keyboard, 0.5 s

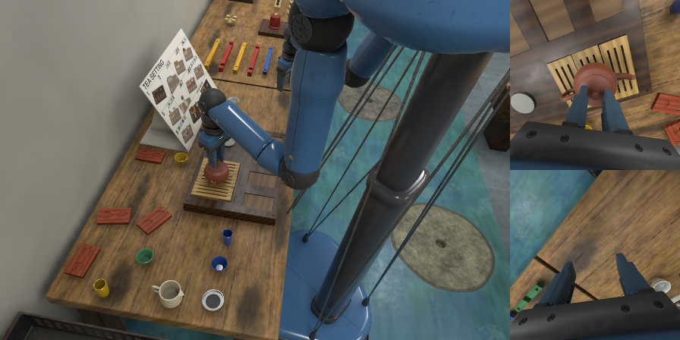R 194 868 1300, 0 100 -1, -70 0 -72, 64. L -60 850 828, 4 100 -2, -63 1 -78, 25. Base. Camera 985, 6 73 68, 100 -8 0

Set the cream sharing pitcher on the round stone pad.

L> a32 r27 s66 q4 j1 z44
